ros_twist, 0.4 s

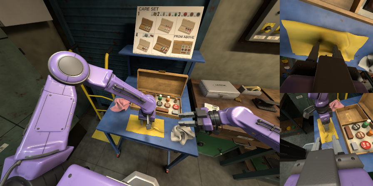R 432 -116 976, 2 85 -53, 100 -2 1, 38. L 434 65 840, 0 0 -100, 10 -99 0, 46. Base. Camera 129 22 1411, 69 20 -69, 27 -96 0

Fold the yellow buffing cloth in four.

right_twist: {linear: {x: 0.000, y: 0.000, z: 0.000}, angular: {x: 0.00, y: 0.00, z: 0.00}}
right_gripper: {position: 0.038}
left_twist: {linear: {x: 0.002, y: 0.000, z: -0.013}, angular: {x: 0.00, y: 0.00, z: 0.00}}
left_gripper: {position: 0.046}
cmd_vel: {linear: {x: 0.000, y: 0.000}, angular: {z: 0.000}}
